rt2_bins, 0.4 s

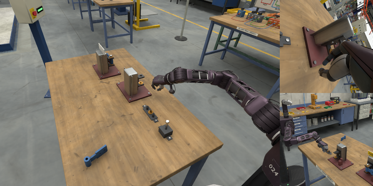R 361 -603 82, -5 -35 -94, 82 -55 16, 2, tips 13 27 103, 14 48 103, 6 36 61, -8 34 55, -18 33 49. Base. Camera 637 127 681, -18 -75 -64, -98 21 3

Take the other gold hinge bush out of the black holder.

0 142 162 120 100 149 170 222 127 122 130 127 135 130 128 128 129 128 128 129 128 128 128 128 128 128
